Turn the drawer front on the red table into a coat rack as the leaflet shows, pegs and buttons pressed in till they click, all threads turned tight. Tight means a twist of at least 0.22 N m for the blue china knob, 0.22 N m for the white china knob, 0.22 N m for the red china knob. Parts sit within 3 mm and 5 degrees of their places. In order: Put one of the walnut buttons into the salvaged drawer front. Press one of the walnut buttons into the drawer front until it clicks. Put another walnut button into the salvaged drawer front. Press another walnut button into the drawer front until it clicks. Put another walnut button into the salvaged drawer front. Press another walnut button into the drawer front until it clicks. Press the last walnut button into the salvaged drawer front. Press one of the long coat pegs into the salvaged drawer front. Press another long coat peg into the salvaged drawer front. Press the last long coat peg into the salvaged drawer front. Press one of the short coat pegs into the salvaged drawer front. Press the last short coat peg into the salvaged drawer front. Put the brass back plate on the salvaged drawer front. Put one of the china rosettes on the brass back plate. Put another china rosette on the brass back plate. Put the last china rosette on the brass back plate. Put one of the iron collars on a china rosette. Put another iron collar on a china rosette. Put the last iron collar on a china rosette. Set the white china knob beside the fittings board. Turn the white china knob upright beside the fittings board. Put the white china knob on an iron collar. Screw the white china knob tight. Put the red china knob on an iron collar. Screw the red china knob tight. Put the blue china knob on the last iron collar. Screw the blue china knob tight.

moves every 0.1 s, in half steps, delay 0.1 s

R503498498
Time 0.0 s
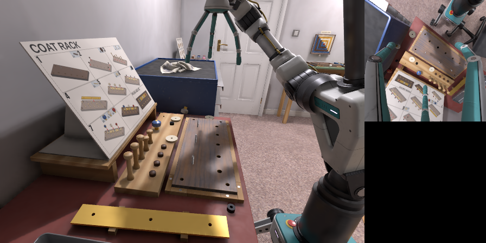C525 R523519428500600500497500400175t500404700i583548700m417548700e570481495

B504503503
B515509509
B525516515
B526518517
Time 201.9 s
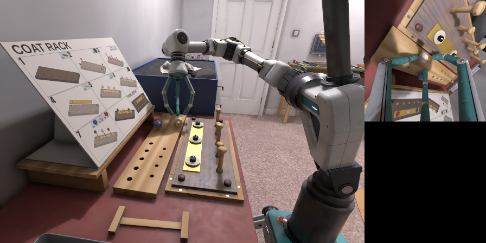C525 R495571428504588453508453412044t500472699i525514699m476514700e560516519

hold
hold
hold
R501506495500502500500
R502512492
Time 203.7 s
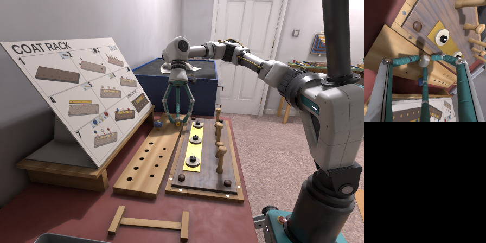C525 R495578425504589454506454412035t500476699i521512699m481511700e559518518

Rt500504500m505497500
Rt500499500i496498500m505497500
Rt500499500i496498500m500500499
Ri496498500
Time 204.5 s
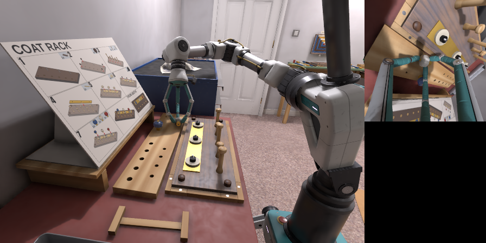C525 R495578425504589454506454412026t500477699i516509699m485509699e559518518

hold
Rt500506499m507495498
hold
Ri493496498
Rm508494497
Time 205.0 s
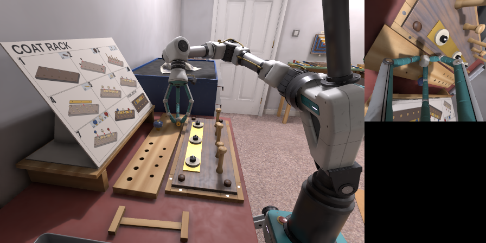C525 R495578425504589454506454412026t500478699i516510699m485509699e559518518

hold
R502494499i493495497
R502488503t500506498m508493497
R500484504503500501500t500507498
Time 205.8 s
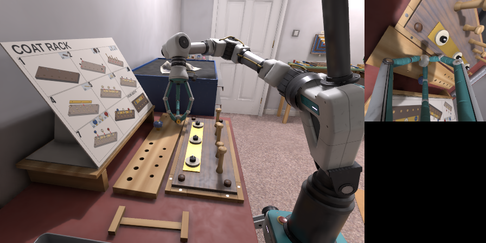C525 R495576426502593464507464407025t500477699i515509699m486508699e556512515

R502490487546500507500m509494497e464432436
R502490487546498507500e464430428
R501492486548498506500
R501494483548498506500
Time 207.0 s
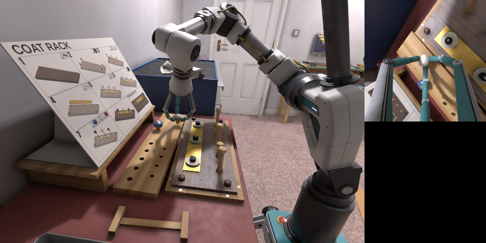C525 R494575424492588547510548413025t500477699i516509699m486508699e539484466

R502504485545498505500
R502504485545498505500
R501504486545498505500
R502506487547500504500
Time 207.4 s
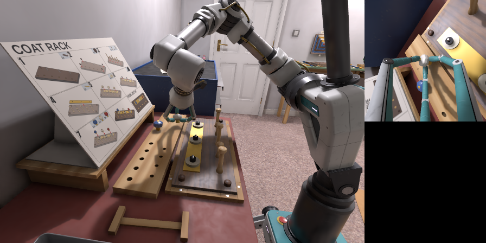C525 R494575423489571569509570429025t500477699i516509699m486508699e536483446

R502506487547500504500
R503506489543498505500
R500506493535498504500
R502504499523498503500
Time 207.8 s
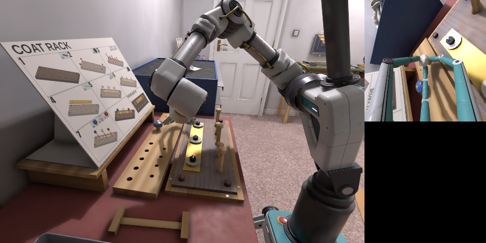C525 R494575423487552584507585448025t500477699i516509699m486508699e534486432

R500504507513500502500
R501504509t501508498m508492497
hold
hold
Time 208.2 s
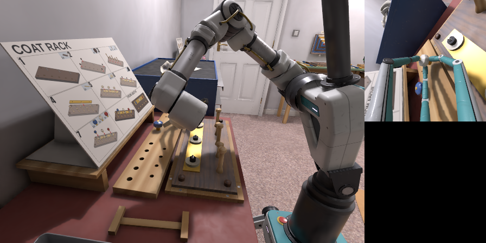C525 R494576424486545588506589455025t500477699i516509699m486508699e533489426

hold
R502502499
R502508499
R502512499
R502512499
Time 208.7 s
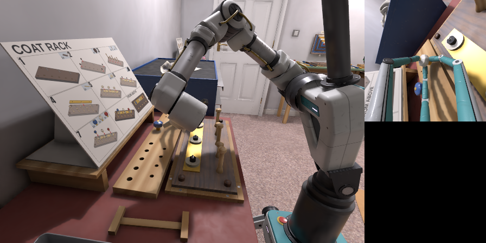C525 R494577424486545588506589455025t500477699i515509699m486508699e532490426

R502508499
R502506499t501506498i494496498m507495497
Rt500502499i498499499m502498499
Rt500499500i501500500m499500500
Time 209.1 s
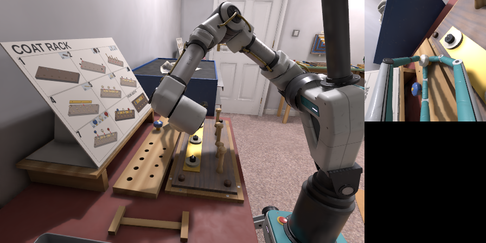C525 R494579425486545588506589455025t500477699i516509699m486508699e532491426

R501498497t500499500i501501500m499501500
Rt500498500i502501500m498501500
Rt500498500i502501500m498501500
Rt500495500i506503500m494503500
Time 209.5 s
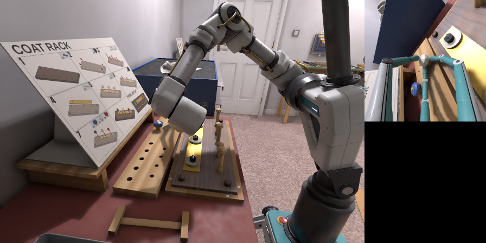C525 R493579425486545588506589455030t500475699i517510699m484509699e532491426

Rt500497500i505503500m493504500
Rt500499500i504503500
Rt500502500
hold
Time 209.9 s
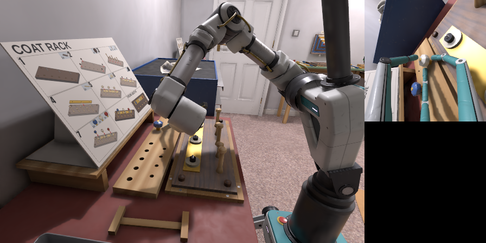C525 R493579425486545588506589455042t500472699i523514699m477513699e532491426

hold
R505488481
R507480465
R507478461
R505482474499500498500t500498500i502501500m498501500
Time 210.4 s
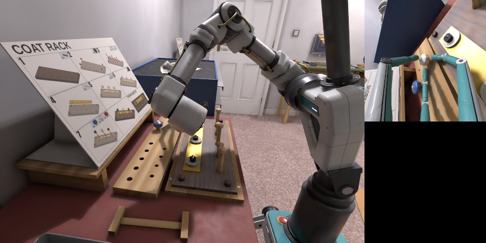C525 R494577421486545588506589455041t500473699i523514699m476513699e533491423

R503484486496496489500
R502484496492490479500
R502484503486480464500
R501484509479472454500
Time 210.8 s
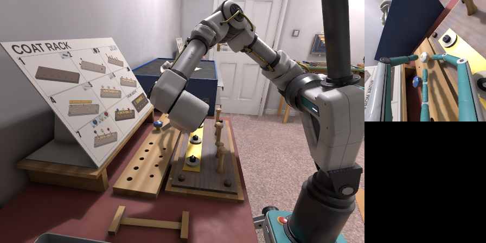C525 R494575419487549586515587453045t500471699i525515699m475514699e533489427

R501484509476466449500
R500482512475464447500
R500484512476462449500
R500484512476460452500e504498584
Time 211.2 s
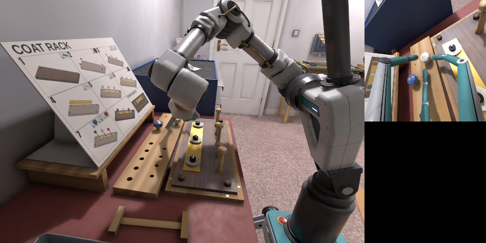C525 R494573420488565575551569449045t500471699i525515699m475514699e533486442

R502486511475456454500e506500580
R500484512473454455500
R500484512474452457500
R498486513474450460500
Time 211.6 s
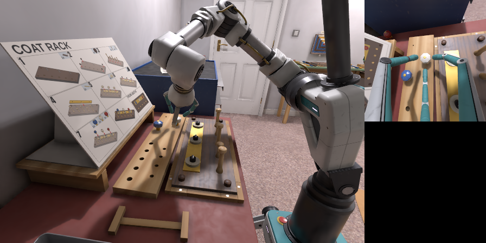C525 R494572421490579561580542458045t500471699i525515699m475514699e535486457

R500488512473448463500
R501486513472448465500
R501486513473446467500
R498488513474444472500
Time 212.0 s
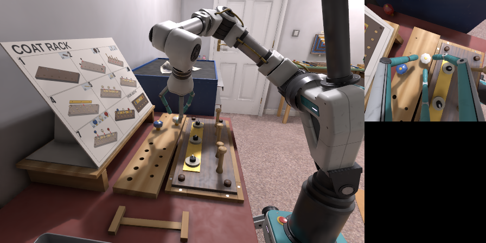C525 R494570423493590544597516482045t500471699i525515699m475514699e537490472

R498488513473444474500
R498488513472442477500
R501488513470442478500e517538571
R501488513471440483500e522536571
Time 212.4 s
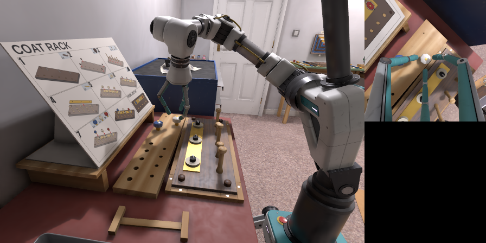C525 R494569424496596526599500516045t500471699i525515699m475514699e539496485

R501488513470440485500
R500490512469440488500
R500494512474450492500
R499500510481462495500
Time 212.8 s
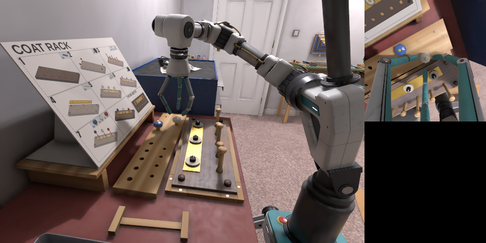C525 R494568426499600507586497551045t500471699i525515699m475514699e543503496

R500502504487478498500
R502506499
R501506497
hold
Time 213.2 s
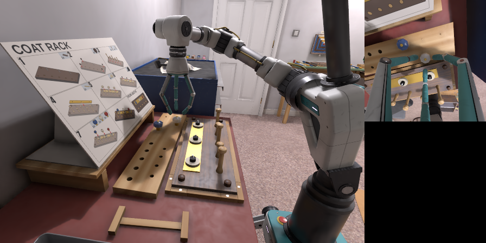C525 R493569426500600499579500562045t500471699i525515699m475514699e544506499

hold
hold
R503508498503498501500
R505516497
R505524497
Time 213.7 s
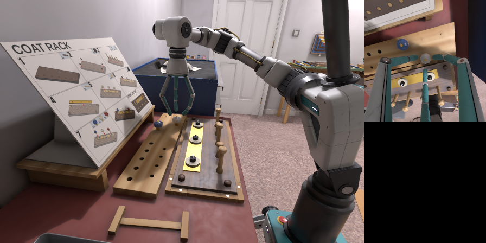C525 R494570426500600500578500562045t500471699i525515699m475514699e543507499

R503524498
R502524499
R502522499
R502518499
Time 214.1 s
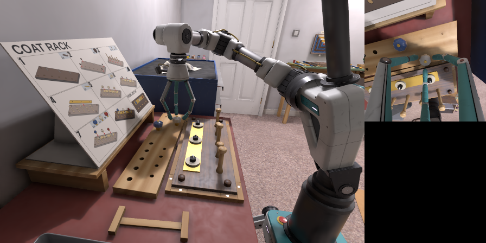C525 R494575426500600500578500562045t500471699i525515699m475514699e543509500

R502514499
hold
hold
hold
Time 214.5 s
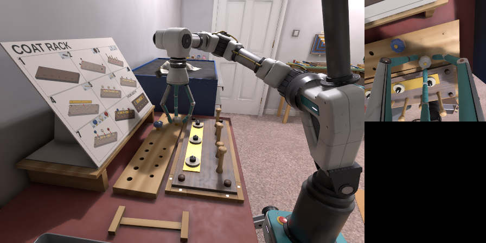C525 R494577426500600500578500562045t500471699i525515699m475514699e543510500

Rt500504500i497498500m504498500
hold
Rt500504500i497498500m504498500
Rt500504500i497498500m504498500
Rt500504500i497498500m504498500
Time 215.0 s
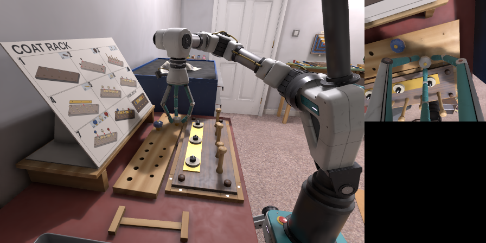C525 R494577426500600500578500562037t500476699i522513699m479512699e543510500

Rt500504500i497498500m504498500
Rt500499500i497498500m501500500
Ri501500500
Rt500504499i496498499m506496498
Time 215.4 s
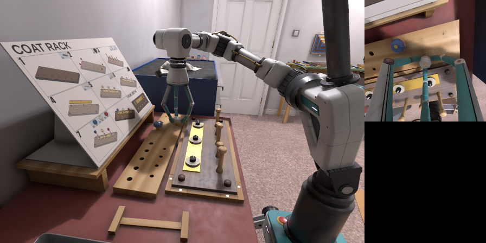C525 R494577426500600500578500562032t500477699i519511699m481511700e543510500

Rt500509498i492495497m510494496
Rt500507499i493496498m508495498
Ri493496498
Rt500505499
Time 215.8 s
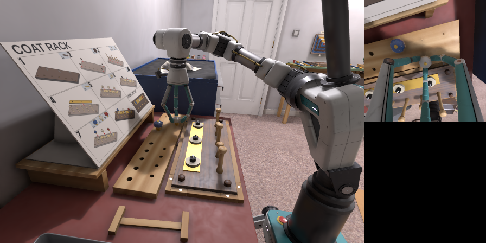C525 R494577426500600500578500562030t500479699i519511699m482511699e543510500

hold
hold
R502488496
R503478493500498500500
R509468483500484500500
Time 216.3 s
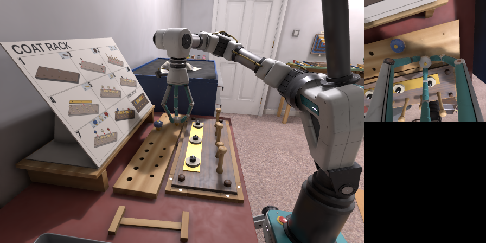C525 R494577426500600500578500562030t500479699i519511699m482511700e543509500

R516468469500466500500e493488485
R524474458500442500500e488490479
R527480451500424500500
R527484449500412500500
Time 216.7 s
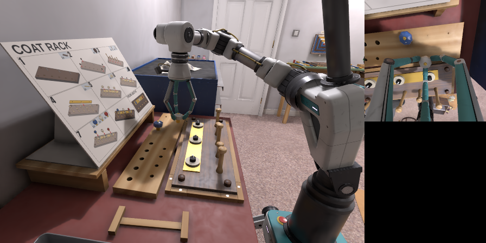C525 R497572421500600500561500579030t500479699i519511699m482511700e541507497

R526486447500408500500
R529486447500408500500t500506498i492496498m509495497
R527486449500408500500t500507498i491495498m510495497e479504473
R527486449500408500500i490495497m511494496
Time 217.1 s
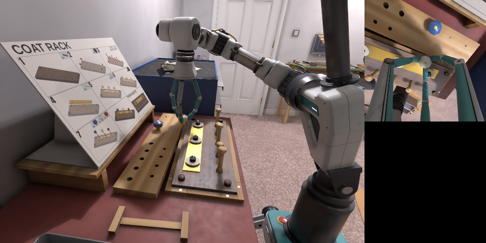C525 R501570412500600500509500600030t500479699i519511699m482511700e537508492

R527486449500408500500t500507498
R529486447500408500500
R527488449499408498500
R527486449499408498500e478508467
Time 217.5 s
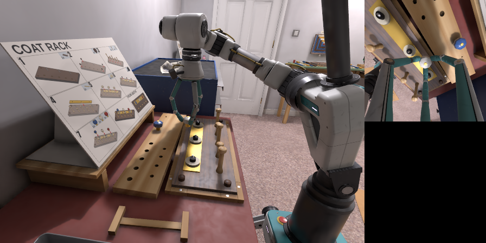C525 R506568403500600500454500589029t500479699i519511699m483511699e533509486

R527486449500412500500
R525490452500424500500
R522494459500442500500
R514502473500466500500t500506498i491496497m508495497
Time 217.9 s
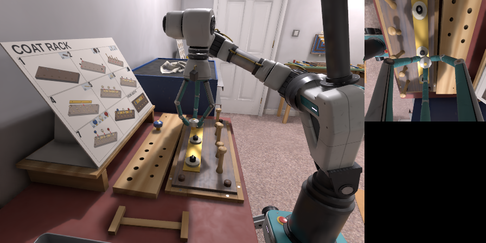C525 R511566395500600500416500554029t500479699i519511699m483511699e529509479

R508506486500484500500t500504499i493497498m507495498
R504506495
hold
Rt500505499i494496498m508496498
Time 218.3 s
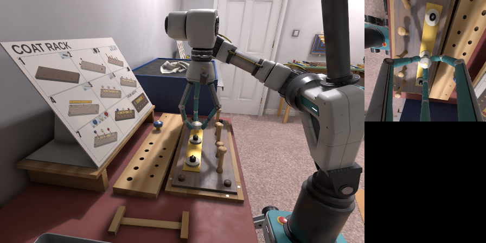C525 R512567392500600500410500544030t500479699i519511699m482511699e529510478

hold
hold
R502502499
R500506500
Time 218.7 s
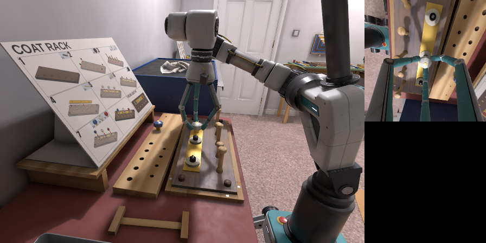C525 R512567393500600500410500544030t500479699i519511699m482511700e529510478

R500510500
R502512499
R503510498
R503508498
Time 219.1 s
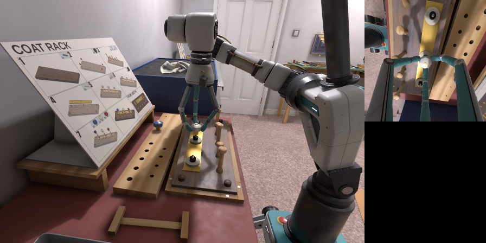C525 R512569393500600500410500545030t500479699i519511699m482511700e528511479

hold
hold
hold
R502498499
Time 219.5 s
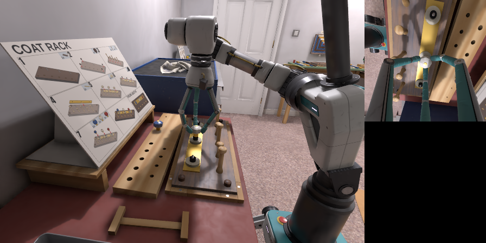C525 R512570393500600500410500545030t500479699i519511699m483511700e528512479

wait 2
R501500497500502500500t500507498i490496497m509495497
R501502497500510500500t500511497i485493496m514491495
R501502497500546500500t500512496i484493495m515491494
R501502497500586500500t500513496i483492495m516490494e508482502
R501502497500614500500t500514496i481491494m519489493
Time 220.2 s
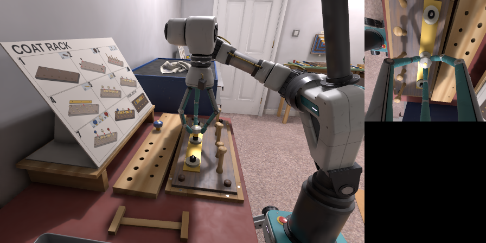C525 R512571393500600500415500552029t500479699i519511699m483511699e528512479

R502500499501624502500t500516495i479489493m521487492
R500502500501626502500t500517495i478489492m522486491e515472505
R500500500500626500500
R500500500500626500500
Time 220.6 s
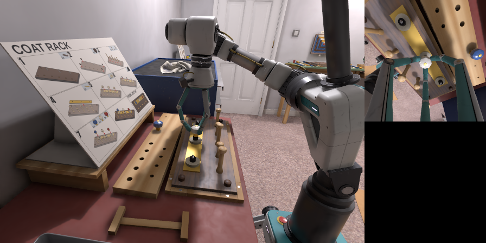C525 R512571393500600500479500598028t500480699i518511699m483511699e531505479

R500502500500626500500e513472499
R502500499500626500500
R502500499500626500500
R500502500500626500500e518468499
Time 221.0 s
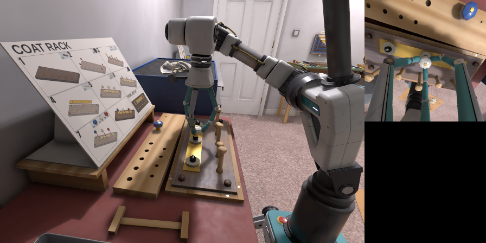C525 R512571393500600500554500584028t500479699i518511699m483510699e534499479

R500500500500626500500
R502500499500626500500
R502500499500626500500e520466495
R502500499502626499500
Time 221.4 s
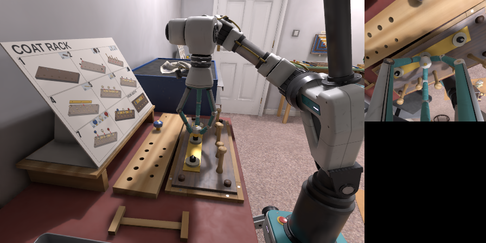C525 R512571393500600500597500523028t500480699i518511699m483511699e538492478

R502500499502626499500
R502500499501624502500e523464491
R502500499501624502500
R503500501500624500500e517474490
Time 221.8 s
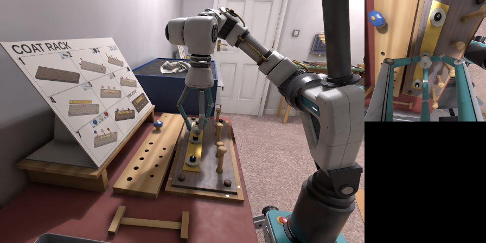C525 R511571393500600500586500448028t500480699i518511699m483511699e542485476

R502500499500618500500e510486497
R502500499500584500500
hold
hold
